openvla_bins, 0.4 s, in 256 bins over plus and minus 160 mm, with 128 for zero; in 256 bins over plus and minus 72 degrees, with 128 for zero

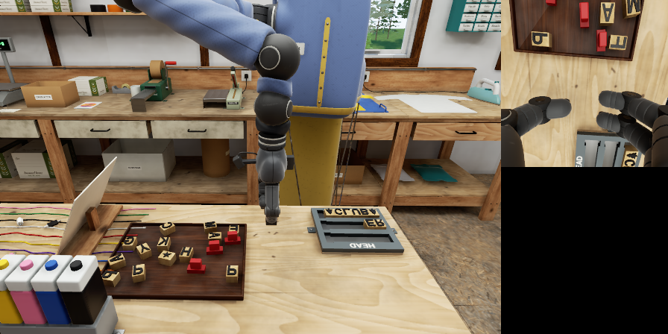R 47 112 748, 0 89 45, 0 -45 89, 32, tips 0 -28 159, 15 27 160, -15 27 160. Base. Camera 554, 0 -90 -44

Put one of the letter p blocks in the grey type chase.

41 140 105 128 182 155 54 128 128 128 128 128 128 128 128 128 128 128 128
